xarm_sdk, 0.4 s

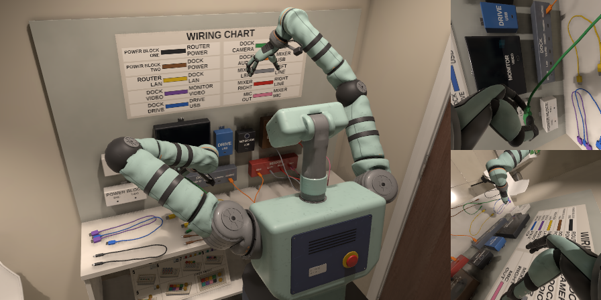R 534 -81 606, 44 -29 -85, 27 94 -19, 81, tips 13 -10 103, 18 89 104, 3 90 105. L 481 280 272, 22 70 -68, -96 30 -1, 5, tips 15 -26 91, 15 -50 92, 5 -38 52. Base. Camera -505 451 921, 82 -31 -48, -35 -94 1
right.set_servo_cartesian([534.4, -81.5, 605.6, -167.6, 29.8, 170.2])
right.set_gripper_position(850)
right.move_thumb(12.6, -10.4, 103.3)
right.move_index(17.8, 89.0, 104.3)
right.move_middle(3.4, 89.6, 105.3)
left.set_servo_cartesian([481.0, 280.3, 271.7, -179.1, 47.4, -106.5])
left.set_gripper_position(56)
left.move_thumb(15.3, -25.9, 90.7)
left.move_index(15.1, -49.9, 91.6)
left.move_middle(5.4, -37.7, 52.1)
base.move(0.0, 0.0, 0.0)

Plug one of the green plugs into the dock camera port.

right.set_servo_cartesian([534.3, -81.0, 605.8, -167.7, 29.8, 170.1])
right.move_thumb(12.6, -10.3, 103.3)
left.set_servo_cartesian([483.4, 274.3, 356.9, -179.2, 55.5, -114.8])
left.set_gripper_position(0)
left.move_thumb(16.8, -41.4, 82.5)
left.move_index(18.4, -35.9, 82.7)
left.move_middle(5.4, -37.7, 52.5)
